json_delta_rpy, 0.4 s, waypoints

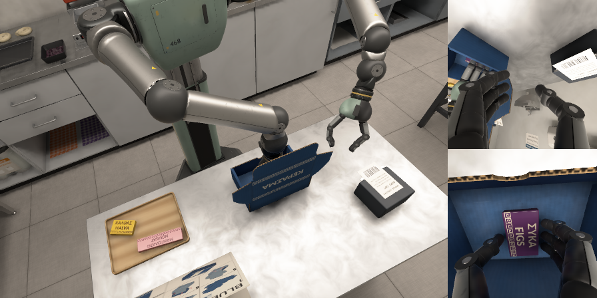R 531 34 24, 1 -1 -100, 14 99 -1, 63, tips 0 -41 145, 23 39 147, 0 39 147, -23 39 146. L 610 253 156, 31 -54 -78, 85 53 -3, 44, tips 0 32 145, 23 -30 147, 0 -30 147, -23 -30 146. Base. Camera 896 -281 867, -56 24 -80, 52 85 -11

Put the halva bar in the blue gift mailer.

{"right": {"position": {"x": -2.8, "y": -9.2, "z": 83.4}, "rotation": {"roll": 0.0, "pitch": -0.1, "yaw": 1.0}, "thumb": {"thumb_x": 0.0, "thumb_y": -0.7, "thumb_z": 0.0}, "index": {"index_x": 0.0, "index_y": 0.1, "index_z": 0.0}, "middle": {"middle_x": 0.0, "middle_y": 1.0, "middle_z": 0.0}, "ring": {"ring_x": 0.0, "ring_y": 1.0, "ring_z": 0.0}}, "left": {"position": {"x": -0.2, "y": 0.0, "z": 0.1}, "thumb": {"thumb_x": 0.0, "thumb_y": -0.2, "thumb_z": 0.0}, "index": {"index_x": 0.0, "index_y": 0.7, "index_z": 0.0}, "middle": {"middle_x": 0.0, "middle_y": 0.7, "middle_z": 0.0}, "ring": {"ring_x": 0.0, "ring_y": -0.8, "ring_z": 0.0}}, "base": {"forward": 0.0, "left": 0.1, "turn_left": 0.0}}
